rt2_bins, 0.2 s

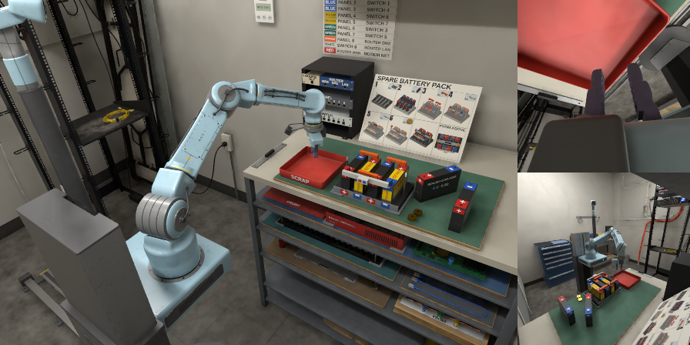R 682 -113 132, 0 0 -100, -76 -65 0, 26. Base. Camera -376 -727 836, 64 54 -54, 60 -80 -9

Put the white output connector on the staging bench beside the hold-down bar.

0 118 88 138 127 130 97 144 128 128 128
